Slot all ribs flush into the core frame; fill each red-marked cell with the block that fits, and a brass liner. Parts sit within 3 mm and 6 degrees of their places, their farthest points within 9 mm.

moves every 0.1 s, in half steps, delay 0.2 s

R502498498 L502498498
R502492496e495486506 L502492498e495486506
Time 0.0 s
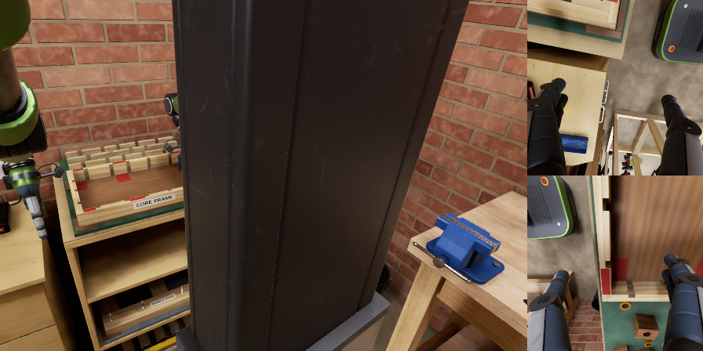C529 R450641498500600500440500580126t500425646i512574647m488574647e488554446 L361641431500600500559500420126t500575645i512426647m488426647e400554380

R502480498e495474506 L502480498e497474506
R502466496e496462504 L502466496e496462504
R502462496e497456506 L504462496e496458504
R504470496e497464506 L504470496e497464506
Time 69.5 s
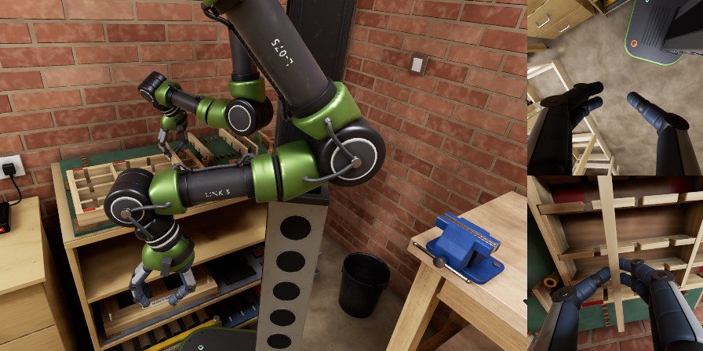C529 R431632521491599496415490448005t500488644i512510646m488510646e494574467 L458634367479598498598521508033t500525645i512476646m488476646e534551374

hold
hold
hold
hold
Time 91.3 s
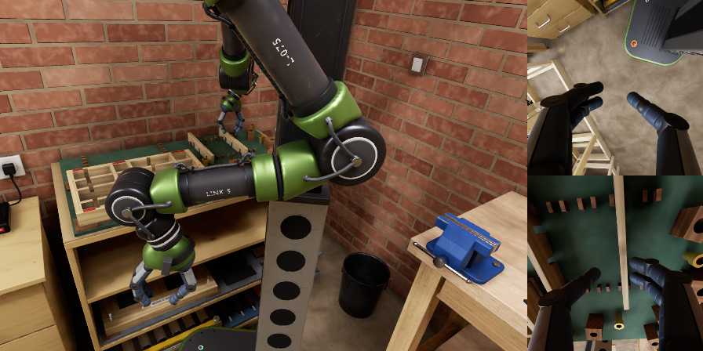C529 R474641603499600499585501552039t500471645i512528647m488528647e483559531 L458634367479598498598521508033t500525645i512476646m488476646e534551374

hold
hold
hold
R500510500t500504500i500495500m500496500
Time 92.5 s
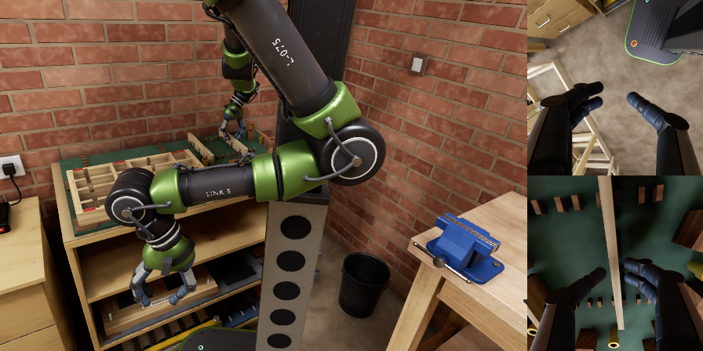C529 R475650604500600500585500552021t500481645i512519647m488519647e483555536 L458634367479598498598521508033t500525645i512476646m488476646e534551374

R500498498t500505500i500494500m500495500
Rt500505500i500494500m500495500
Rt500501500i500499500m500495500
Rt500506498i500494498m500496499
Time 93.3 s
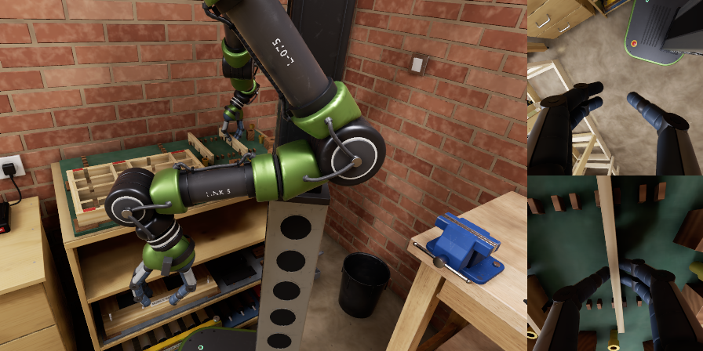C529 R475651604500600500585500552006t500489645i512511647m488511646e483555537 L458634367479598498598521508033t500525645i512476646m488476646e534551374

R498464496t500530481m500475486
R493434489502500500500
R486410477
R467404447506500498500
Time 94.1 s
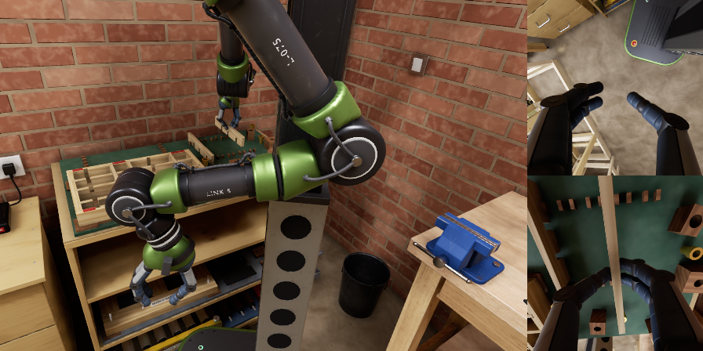C529 R468632594501600505585496552005t500489644i512511647m488511646e479569514 L458634367479598498598521508033t500525645i512476646m488476646e534551374

R412494355496500498500
R412498357492500497500
R412500357
R412500357
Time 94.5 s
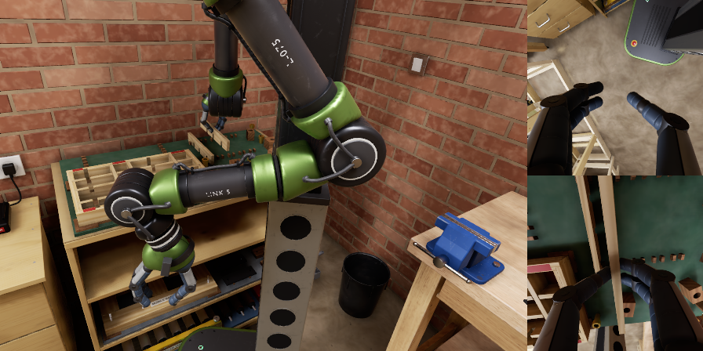C529 R454630571503600505585495552005t500489644i512511647m488511646e476575492 L458634367479598498598521508033t500525645i512476646m488476646e534551374

R412500355498500498500
R412498355500500498500
R412498355500500498500
R412498357500500498500
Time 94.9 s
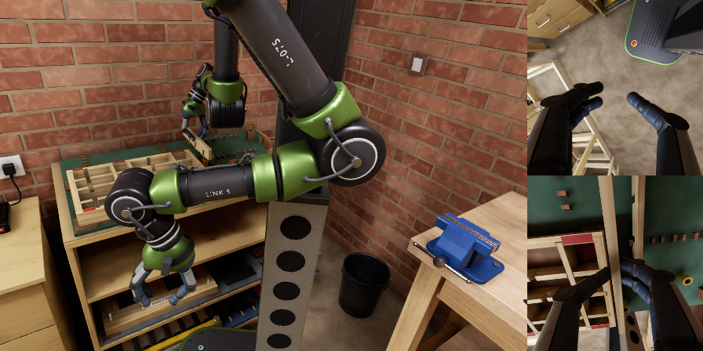C529 R440630548505600503585494552005t500489644i512511647m488511646e479576474 L458634367479598498598521508033t500525645i512476646m488476646e534551374

R412500357502500498500
R416506363t500529482i500472485m500474486
R421512370
R439526399
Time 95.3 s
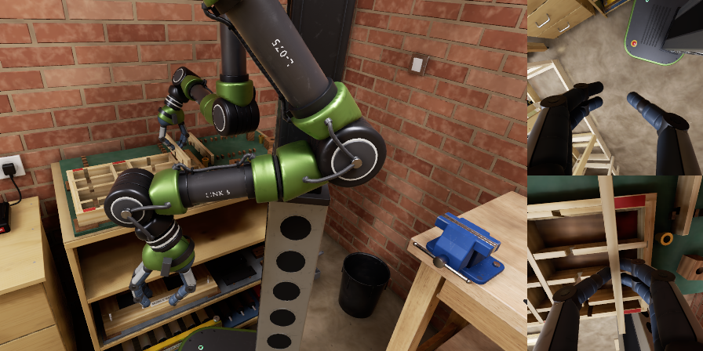C529 R424631523507600504585491552005t500489644i512511647m488511646e489574464 L458634367479598498598521508033t500525645i512476646m488476646e534551374

R458536431
R477532464
R489520485
hold
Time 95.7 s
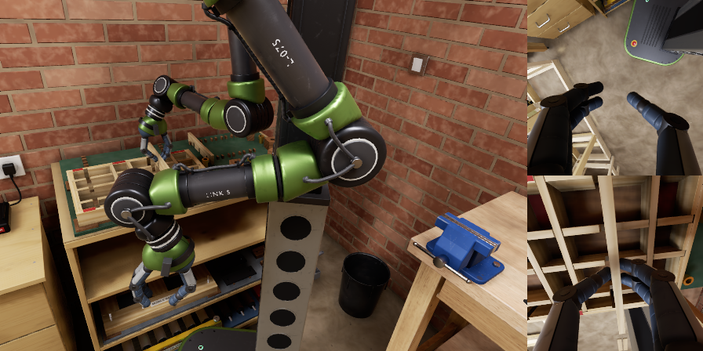C529 R417635511507600504585492552005t500489644i512511647m488511646e495573464 L458634367479598498598521508033t500525645i512476646m488476646e534551374

hold
hold
hold
R498502500
R498504500502500502500
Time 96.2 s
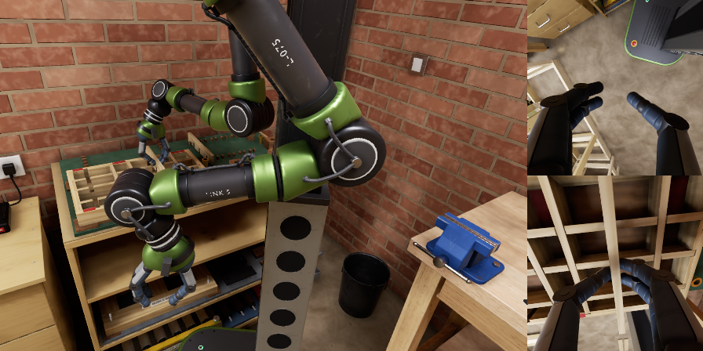C529 R417636511507600504585492552005t500489644i512511647m488511646e495573464 L458634367479598498598521508033t500525645i512476646m488476646e534551374

R498508500
R500510500
R500512500
R500514500
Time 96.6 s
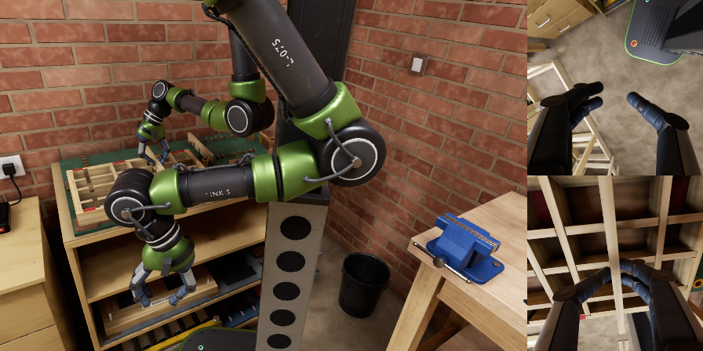C529 R417637511506600505585492552005t500489644i512511647m488511646e495573464 L458634367479598498598521508033t500525645i512476646m488476646e534551374

R500518500
R500520500
R500524500
R498524500
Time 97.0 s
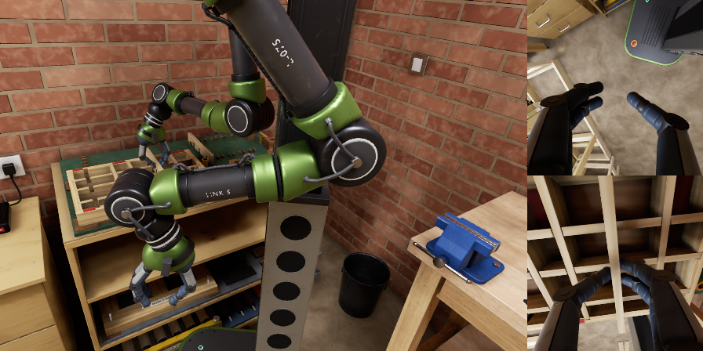C529 R417640511506600505585492552005t500489644i512511647m488511646e495573464 L458634367479598498598521508033t500525645i512476646m488476646e534551374

R498522500
R498518502t500528483m500473485
hold
hold
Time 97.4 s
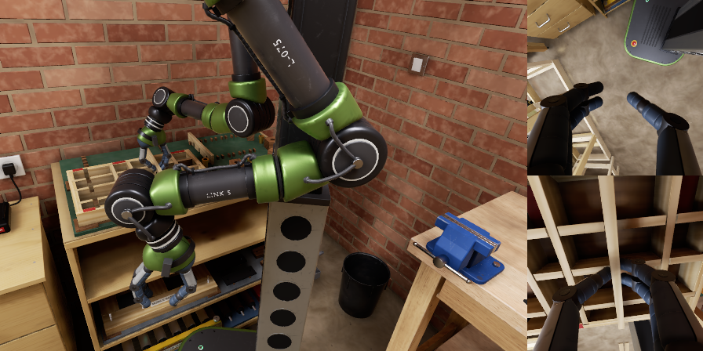C529 R417642511506600506585492552005t500489644i512511646m488511646e495573464 L458634366479598498597521508033t500525645i512476646m488476646e534551374

hold
Rt500522489i500478490m500479490
R498508502t500508497i500492497m500492497
R498490502t500499500i500501500m500501500
R498472502t500498500i500502500m500502500
R496462500496500502500t500497500i500503500m500503500
R492460497495500506500t500497500i500503500m500503500
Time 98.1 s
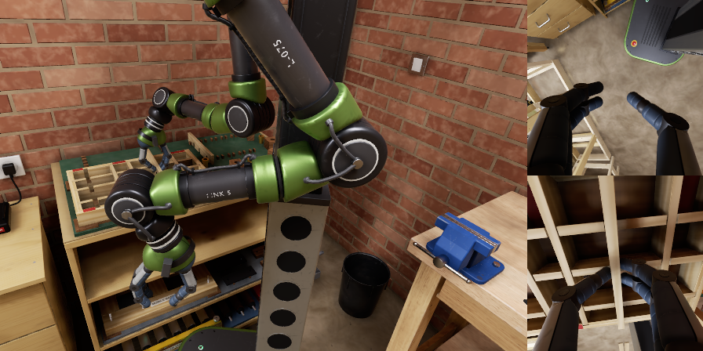C529 R417640511506600505585492552010t500487644i512514647m488514647e495573464 L458634367479598498598521508033t500525645i512476646m488476646e534551374

R487474489491500513500t500494501i500506500m500505500
R483486485487500517500i500504500m500504500
R483498485487500517500
R487506491489500513500
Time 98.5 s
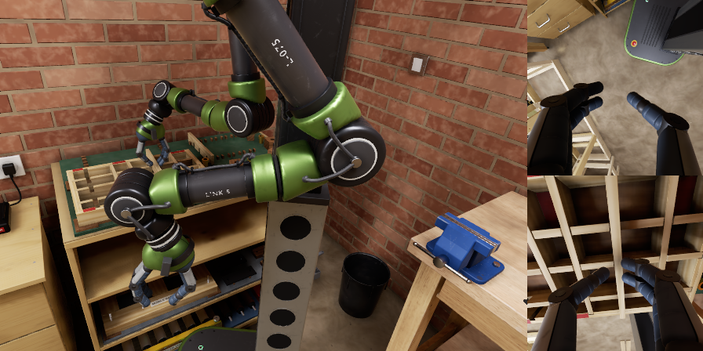C529 R415636510500600501585499552019t500482645i512518647m488518647e495573463 L458634367479598498598521508033t500525645i512476646m488476646e534551374

R494516495
R498524498
R498536498t500499500i500499500
R498544498
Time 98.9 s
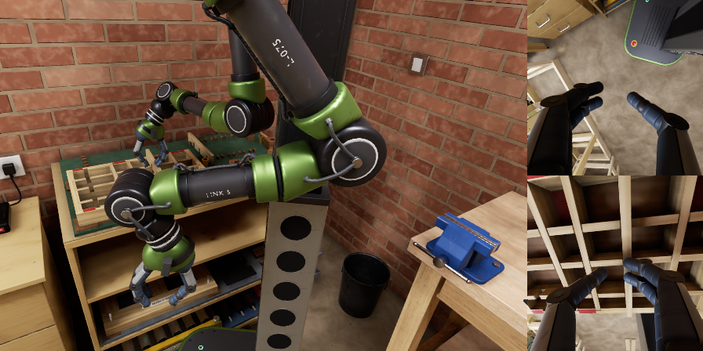C529 R413637509494600497585506552021t500481645i512519646m488519647e495573463 L458634367479598498598521508033t500525645i512476646m488476646e534551374

R498548498
R500546498i500502501
R502546498
R502544496i500502502m500502502
